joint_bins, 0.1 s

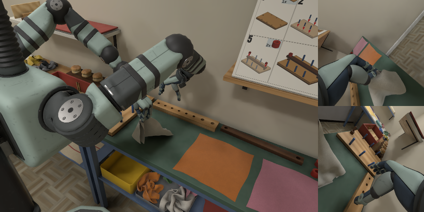R joints 118 20 16 70 -21 -52 -82, 572 -161 158, 1 1 -100, 1 100 1, 81, tips 11 -10 103, 20 88 104, 3 89 105, -11 89 103. L joints 125 -6 52 102 6 -11 -60, 367 -160 159, -1 0 -100, 0 100 0, 0, tips 14 -39 101, 19 -46 107, 4 -44 104, -11 -38 102. Torso joints 721. Base. Camera -156 -570 694, 69 44 -58, 55 -84 2

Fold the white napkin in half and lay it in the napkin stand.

129 129 126 131 128 130 127 226 129 133 128 128 124 128 128 126 128 128 125 128 128 128 128 128 128 128 128 0 128 128 128 128 128 128 128 128 128 128 128 128 128 128 128 128
